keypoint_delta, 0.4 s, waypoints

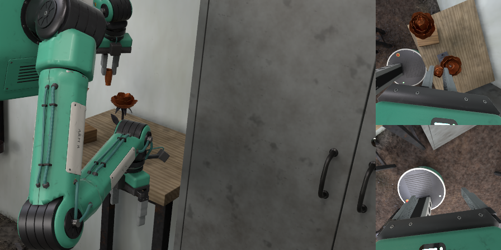R -79 766 1268, 0 100 0, 63 0 -77, 110. L -193 534 1701, -9 97 22, 91 -1 41, 22. Camera 819, 4 38 93, 99 -10 0

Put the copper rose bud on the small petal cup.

R500500500500500500500500500 L546520524468500490511500501
